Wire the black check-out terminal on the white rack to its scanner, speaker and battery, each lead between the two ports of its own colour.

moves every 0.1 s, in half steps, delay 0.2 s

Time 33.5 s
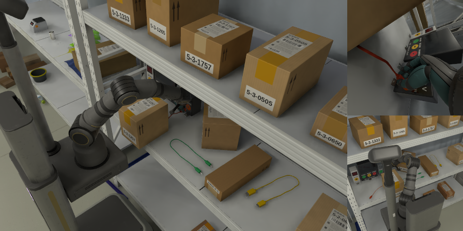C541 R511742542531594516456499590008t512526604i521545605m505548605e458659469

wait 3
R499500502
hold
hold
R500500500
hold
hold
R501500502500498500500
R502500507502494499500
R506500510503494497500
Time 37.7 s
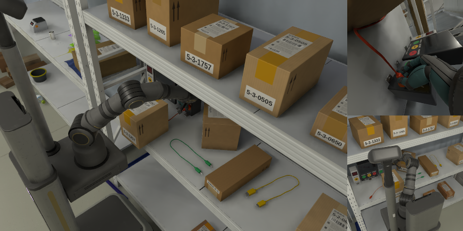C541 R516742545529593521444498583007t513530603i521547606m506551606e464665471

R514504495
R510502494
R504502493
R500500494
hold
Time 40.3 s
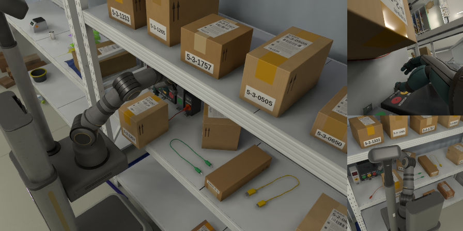C541 R485727554508595530403500524032t513517604i520562605m505562606e459661478

R439504519500438500500
R439506519500440500500
R440506517500440500500
R438506515500438500500
R439508513498438501500
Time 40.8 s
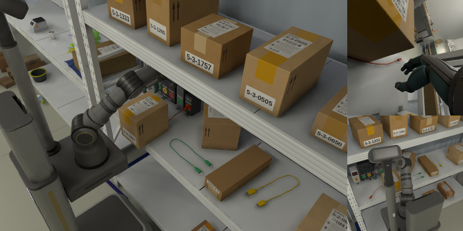C541 R470728558493595530403500476032t513517604i520562605m505562606e461665487

R438512508498438501500
R437518502496438501500
R435522495496438501500
R434526491494440500500
R435528489494440500500
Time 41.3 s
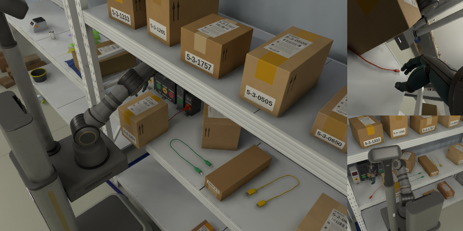C541 R454731561478595521428499430032t513517604i520562605m505562606e459670499

R435530487494440500500
R439530488494442500500
R447530490496448501500
R460528494496460501500
R474526495498472499500
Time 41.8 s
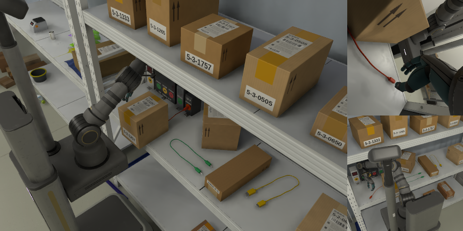C541 R441737558472596506463495407032t513517604i520562605m505562606e455672505

R485520496498486499500
R493512496500494500500
R497504497
R499502498
hold
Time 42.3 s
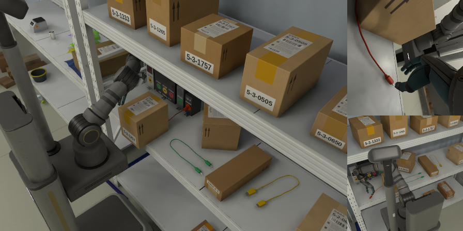C541 R435742557472596498483493402032t513517604i520562605m505562606e453674510

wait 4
R502498499
hold
hold
R501516496t500501500i500499500m500499500
R501532496500498500500t501510498i499494499m500494498
R499548496t500502500i500497500m500497500
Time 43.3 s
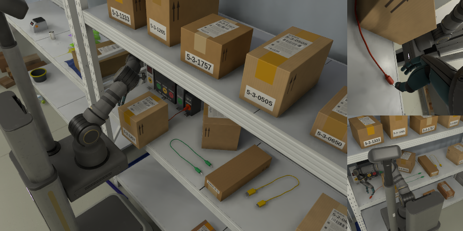C541 R434742557472596498483493402032t513517604i520562605m505562606e453674509

R499550498500498500500t501509498i499495499m500495498
R501542498t502520494i499490498m500490497
R502528499t500502500i500498500m500498500
R502514499t499492502i501504501m500504502
R501508498t499485503
